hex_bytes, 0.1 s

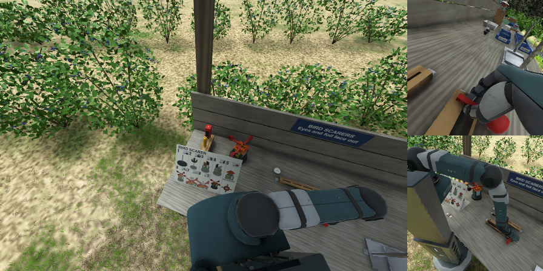R 750 1008 166, 11 94 33, 94 1 -33, 9, tips 15 33 124, 21 57 125, 4 57 125. Base. Camera 1051, 0 80 60, 100 0 0

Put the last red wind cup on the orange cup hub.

800800800800800800FFF800800800800800800800800800800800800
